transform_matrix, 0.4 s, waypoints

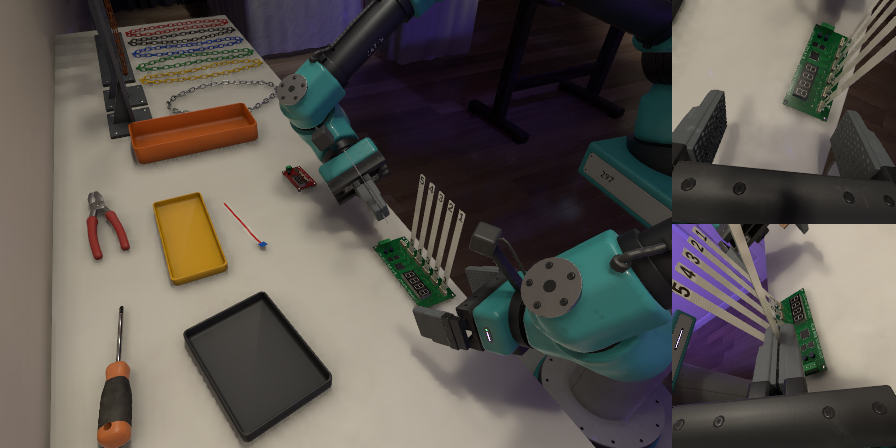R 686 -94 82, -21 93 -30, 90 6 -43, 0. L 656 89 68, 34 -76 -56, -92 -40 -1, 94. Camera 912 395 517, -23 -72 -66, -95 30 1
right matrix: 0.377 0.903 -0.208 0.686 0.362 0.063 0.930 -0.094 0.852 -0.426 -0.303 0.082; gripper: 0.000
left matrix: 0.212 -0.916 0.341 0.656 -0.515 -0.402 -0.757 0.089 0.831 -0.015 -0.557 0.068; gripper: 0.094

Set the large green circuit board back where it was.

right matrix: 0.010 0.990 -0.140 0.653 0.401 0.124 0.908 -0.098 0.916 -0.065 -0.396 0.063
left matrix: 0.083 -0.990 0.112 0.645 -0.614 -0.139 -0.777 0.062 0.785 -0.004 -0.620 0.045
